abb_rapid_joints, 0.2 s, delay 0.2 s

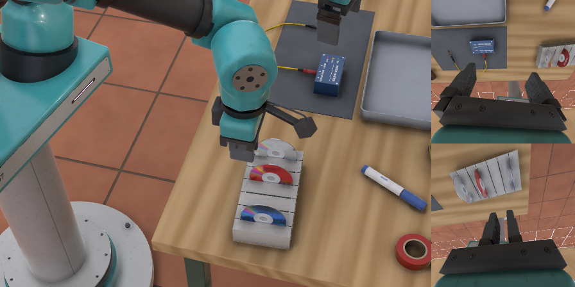R joints -26 42 91 -21 58 26, 641 -33 189, -1 -1 -100, 22 -97 0, 17. L joints -7 34 86 -22 65 17, 672 280 235, 0 0 -100, 0 -100 0, 94. Camera 969 -658 1014, -34 56 -75, 88 48 -4
T_ROB_R: MoveAbsJ [-26.1,42.1,91.0,-21.4,58.4,26.3], vmax, fine, tool0;
T_ROB_R: g_MoveTo 16.7;
T_ROB_L: MoveAbsJ [-7.0,33.6,85.8,-22.1,64.8,17.2], vmax, fine, tool0;
T_ROB_L: g_MoveTo 94.0;

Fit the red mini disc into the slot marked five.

T_ROB_R: MoveAbsJ [-27.8,49.5,86.3,-21.6,56.0,25.1], vmax, fine, tool0;
